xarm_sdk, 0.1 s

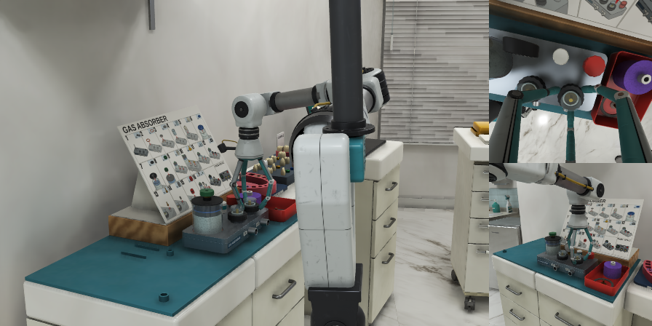R 302 -694 81, 0 0 -100, -54 -84 0, 50, tips 0 -30 199, 27 16 200, -28 16 199. Base. Camera -52 1101 665, 19 -95 -24, -98 -20 -1
arm.set_servo_cartesian([301.9, -694.1, 81.3, -180.0, 0.3, -32.5])
arm.set_gripper_position(242)
arm.move_thumb(0.0, -30.2, 198.9)
arm.move_index(27.3, 15.7, 199.6)
arm.move_middle(-27.7, 16.5, 199.2)
base.move(0.0, 0.0, 0.0)

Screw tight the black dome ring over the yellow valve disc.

arm.set_servo_cartesian([301.5, -693.9, 82.0, -180.2, -0.1, -65.5])
arm.set_gripper_position(171)
arm.move_thumb(0.0, -16.7, 195.6)
arm.move_index(8.1, 5.3, 194.0)
arm.move_middle(-9.2, 5.9, 194.4)
base.move(0.1, 0.1, 0.0)
